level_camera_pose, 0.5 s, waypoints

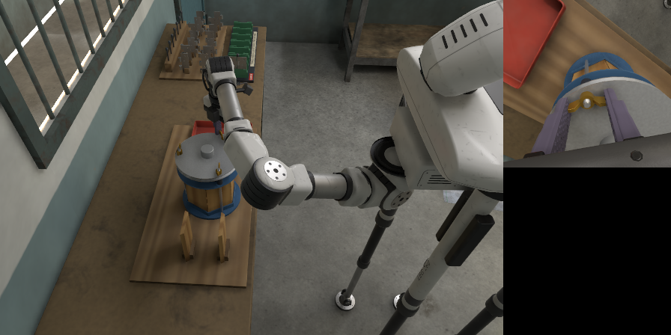R -77 784 871, 0 100 -1, 70 -1 -71, 39. Camera 1829, 1 73 68, 100 -1 0
R481696468500600499570499429039

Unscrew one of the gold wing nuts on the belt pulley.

R481696468500600499570499428050
